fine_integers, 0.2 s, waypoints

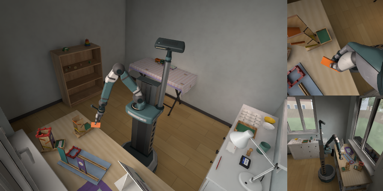R 363 -271 187, 69 9 -72, -64 -39 -66, 0, tips 14 38 124, 20 53 125, 4 54 125. Base. Camera 1070 623 1284, -72 -41 -56, -54 84 8
36334,-27082,18707,-21413,13658,-7862,19,1447,3811,12383,2011,5251,12543,441,5408,12506,0,0,0

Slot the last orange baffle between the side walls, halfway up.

34577,-34274,17949,-19392,16642,-9231,0,1685,5297,11839,2023,4158,12076,469,5000,12291,-1,0,-4
